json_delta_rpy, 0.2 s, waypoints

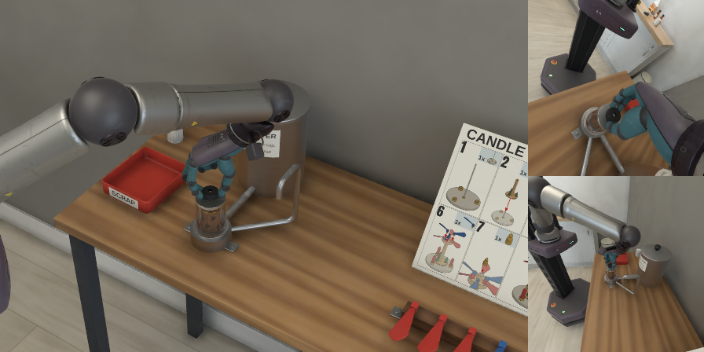R 552 -7 129, 0 0 -100, -88 47 0, 26, tips 14 26 124, 24 67 125, 6 67 125, -10 43 56, -22 42 51. Base. Camera 97 -1059 1133, 37 67 -64, 89 -45 3

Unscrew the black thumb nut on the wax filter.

{"arm": {"position": {"x": -0.3, "y": -1.1, "z": 0.4}, "rotation": {"roll": 0.0, "pitch": 0.0, "yaw": -13.0}, "grip": 0.33, "thumb": {"thumb_x": 0.0, "thumb_y": -4.0, "thumb_z": 0.0}, "index": {"index_x": 0.0, "index_y": 5.0, "index_z": 0.0}, "middle": {"middle_x": 0.0, "middle_y": 5.0, "middle_z": 0.0}, "ring": {"ring_x": -0.1, "ring_y": 0.2, "ring_z": -0.1}, "little": {"little_x": 0.4, "little_y": 0.0, "little_z": 0.0}}, "base": {"forward": 0.0, "left": -0.1, "turn_left": 0.0}}
